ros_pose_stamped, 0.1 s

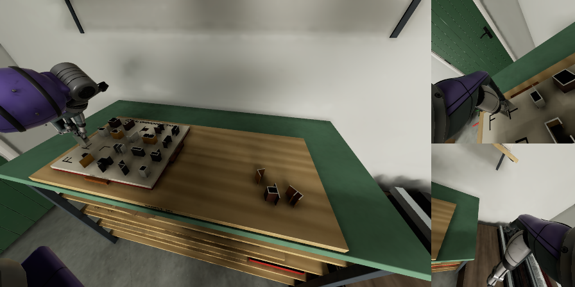R 369 -340 365, 0 0 -100, 97 -26 0, 96, tips 15 -12 123, 21 106 124, 4 106 125, -13 107 122. L 330 646 87, -4 6 -100, 35 -93 -7, 0, tips 16 -43 125, 17 -55 126, 6 -44 68, -10 -41 60. Base. Head 27 40. Camera 184 39 392, 68 35 -64, 45 -89 0
right_pose: {position: {x: 0.3694, y: -0.3398, z: 0.3650}, orientation: {x: 0.793, y: 0.609, z: 0.002, w: 0.000}}
right_gripper: {position: 0.0960}
right_thumb: {thumb_x: 0.0150, thumb_y: -0.0120, thumb_z: 0.1231}
right_index: {index_x: 0.0211, index_y: 0.1056, index_z: 0.1242}
right_middle: {middle_x: 0.0040, middle_y: 0.1063, middle_z: 0.1253}
right_ring: {ring_x: -0.0125, ring_y: 0.1067, ring_z: 0.1216}
left_pose: {position: {x: 0.3305, y: 0.6459, z: 0.0868}, orientation: {x: -0.983, y: -0.178, z: 0.017, w: 0.031}}
left_gripper: {position: 0.0000}
left_thumb: {thumb_x: 0.0156, thumb_y: -0.0426, thumb_z: 0.1250}
left_index: {index_x: 0.0165, index_y: -0.0554, index_z: 0.1264}
left_middle: {middle_x: 0.0064, middle_y: -0.0438, middle_z: 0.0680}
left_ring: {ring_x: -0.0096, ring_y: -0.0412, ring_z: 0.0603}
base: {forward: 0.0000, left: 0.0000, turn_left: 0.000}
head: {pan: 0.472, tilt: 0.699}

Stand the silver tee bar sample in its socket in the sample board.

right_pose: {position: {x: 0.3693, y: -0.3397, z: 0.3653}, orientation: {x: 0.793, y: 0.609, z: 0.002, w: 0.000}}
left_pose: {position: {x: 0.3310, y: 0.6451, z: 0.0818}, orientation: {x: -0.984, y: -0.177, z: 0.016, w: 0.033}}
left_thumb: {thumb_x: 0.0171, thumb_y: -0.0487, thumb_z: 0.1231}
left_index: {index_x: 0.0175, index_y: -0.0484, index_z: 0.1243}
left_middle: {middle_x: 0.0064, middle_y: -0.0438, middle_z: 0.0688}
left_ring: {ring_x: -0.0096, ring_y: -0.0412, ring_z: 0.0602}
base: {forward: -0.0001, left: -0.0001, turn_left: 0.000}
head: {pan: 0.471, tilt: 0.698}
